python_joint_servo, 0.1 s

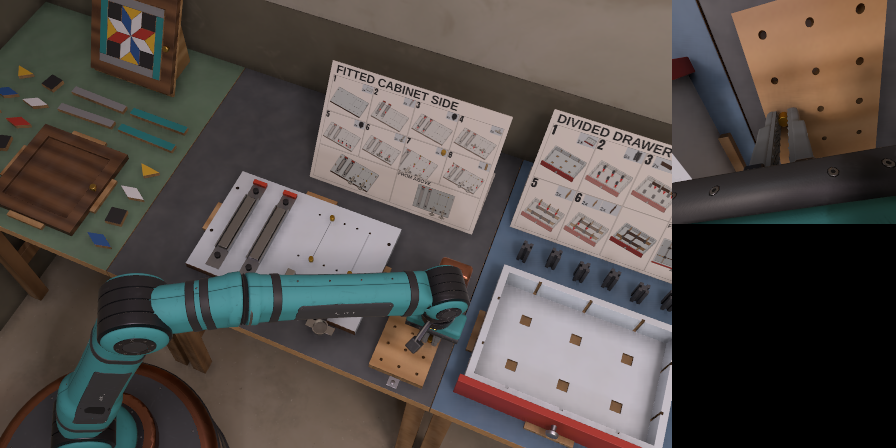R joints 70 20 83 0 76 -58, 339 -747 33, 0 0 -100, 20 98 0, 10. Camera -249 -678 1425, 51 11 -85, 21 -98 -1
arm.servo_j([1.215, 0.355, 1.447, 0.002, 1.332, -1.010])
arm.gripper.move(0.010)

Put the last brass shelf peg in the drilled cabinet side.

arm.servo_j([1.202, 0.343, 1.414, 0.001, 1.377, -0.996])
arm.gripper.move(0.000)
